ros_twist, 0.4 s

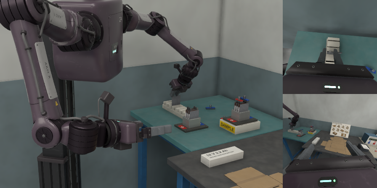R 341 -375 351, 61 78 -14, 79 -58 21, 110. L 240 720 107, -43 47 -77, 74 67 0, 24. Base. Camera 532 -1297 732, -22 93 -29, 97 23 1

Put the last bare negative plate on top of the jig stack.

right_twist: {linear: {x: 0.001, y: 0.000, z: 0.000}, angular: {x: 0.00, y: 0.00, z: 0.00}}
right_gripper: {position: 0.110}
left_twist: {linear: {x: 0.002, y: -0.001, z: 0.000}, angular: {x: 0.00, y: 0.00, z: 0.00}}
left_gripper: {position: 0.000}
cmd_vel: {linear: {x: 0.000, y: 0.000}, angular: {z: 0.000}}
